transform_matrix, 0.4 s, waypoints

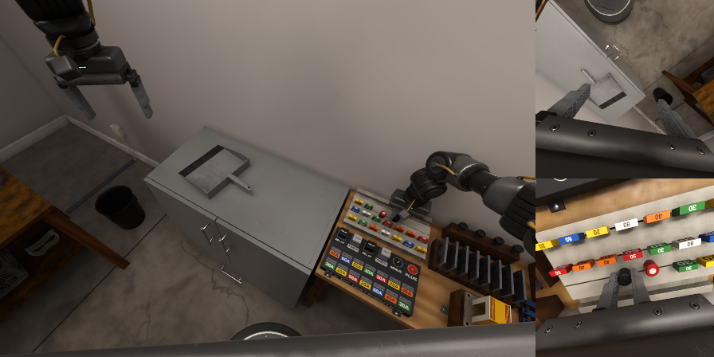R 511 -496 50, 0 0 -100, 55 84 0, 21. L 552 288 507, 0 0 -100, 0 100 0, 110. Base. Camera 126 -4 806, 62 -3 -79, -5 -100 0
right matrix: -0.837 0.548 0.000 0.511 0.548 0.837 0.000 -0.496 0.000 0.000 -1.000 0.050; gripper: 0.021
left matrix: -1.000 0.000 -0.001 0.552 0.000 1.000 0.000 0.288 0.001 0.000 -1.000 0.507; gripper: 0.110
base: 0.000 0.000 0.000

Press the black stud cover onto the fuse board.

right matrix: -0.836 0.548 0.000 0.442 0.548 0.836 0.000 -0.472 0.000 0.000 -1.000 0.080; gripper: 0.000
left matrix: -1.000 -0.001 -0.001 0.552 -0.001 1.000 0.000 0.289 0.001 0.000 -1.000 0.508
